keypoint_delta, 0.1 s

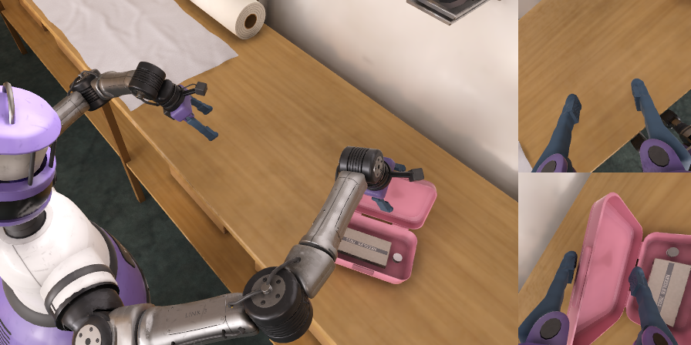R 316 826 576, 54 79 29, -32 51 -80, 84. L -132 834 793, 60 79 13, 21 0 -98, 82. Camera 970, 0 80 60, 100 0 0

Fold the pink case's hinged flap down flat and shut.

R489494472499499503501501504 L500500500
